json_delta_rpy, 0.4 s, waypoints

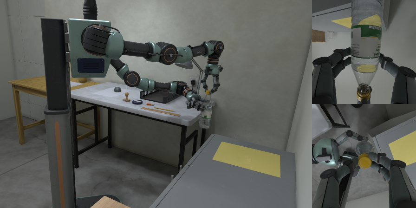R 682 -66 1045, -2 0 -100, 38 -93 -1, 21, tips 0 -19 145, 12 17 146, -12 20 146. L 675 -67 947, 32 -91 -26, 94 33 -1, 51, tips 0 36 145, 12 -32 146, -12 -32 146. Camera 30 -1219 1342, 28 92 -29, 96 -27 5

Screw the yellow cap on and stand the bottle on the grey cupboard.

{"right": {"position": {"x": 0.0, "y": 0.2, "z": -0.4}, "rotation": {"roll": 0.0, "pitch": -0.1, "yaw": -13.0}, "grip": 0.05, "thumb": {"thumb_x": 0.0, "thumb_y": 20.2, "thumb_z": -8.9}, "index": {"index_x": 0.0, "index_y": -13.7, "index_z": -4.8}, "middle": {"middle_x": 0.0, "middle_y": -18.7, "middle_z": -6.8}}, "left": {"position": {"x": -0.2, "y": 0.0, "z": 1.2}, "rotation": {"roll": 0.0, "pitch": -0.2, "yaw": 0.1}, "grip": 0.29, "thumb": {"thumb_x": 0.0, "thumb_y": -20.1, "thumb_z": -5.0}, "index": {"index_x": 0.0, "index_y": 14.6, "index_z": -3.6}, "middle": {"middle_x": 0.0, "middle_y": 13.2, "middle_z": -2.9}}}
